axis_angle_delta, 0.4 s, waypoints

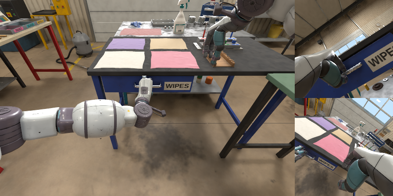R 820 -267 995, 0 1 -100, 100 -1 0, 50, tips 21 23 153, 30 93 155, 6 94 155. L 910 1 776, 83 -1 -56, -56 0 -83, 7, tips 22 -45 153, 30 -72 155, 6 -73 154. Base. Head 0 40. Camera 264 0 1235, 77 0 -64, 0 -100 0

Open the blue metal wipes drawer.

right position: 0.0 0.0 0.0; gripper: 5.0; thumb: 0.0 0.0 0.0; index: 0.0 -0.1 0.0; middle: 0.0 -0.1 0.0
left position: -0.6 0.0 0.1; gripper: 0.0; thumb: 0.3 -2.7 -1.1; index: 0.0 1.9 -0.8; middle: 0.1 0.9 -0.4
base: 0.0 0.0 0.0
head: -0.1 0.0
